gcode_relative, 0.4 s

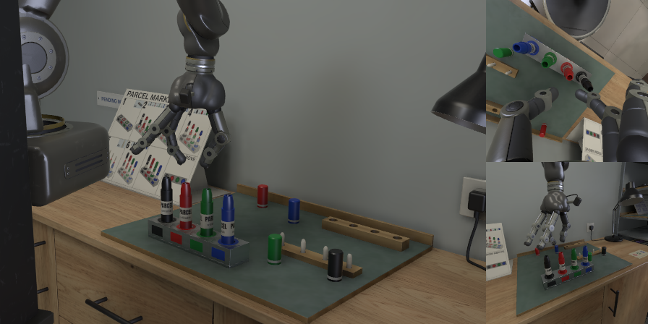R 475 -99 204, -1 8 -100, -6 99 8, 30, tips 0 -28 175, 30 115 165, 0 26 178, -30 119 162. Base. Camera -653 -564 480, 93 29 -23, 31 -95 2

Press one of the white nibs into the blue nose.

G91 G1 X-12.8 Y-94.3 Z-15.4 A0.4 B-0.1 C-7.1 S31.2
M100 (index) 0.0 3.1 -2.2
M100 (ring) 0.0 1.1 -1.1
